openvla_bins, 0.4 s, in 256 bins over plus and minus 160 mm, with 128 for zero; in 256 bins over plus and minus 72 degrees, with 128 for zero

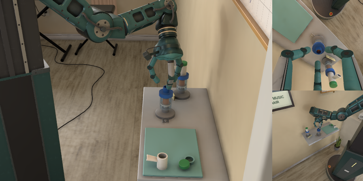R 105 -33 1216, 1 87 49, -15 -48 86, 48, tips 0 -31 152, 28 16 152, -29 17 152. Base. Camera 702, -1 -87 -49

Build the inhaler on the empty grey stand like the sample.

122 131 80 128 109 117 97 128 127 129 127 127 128 128 128 128 128 128 128
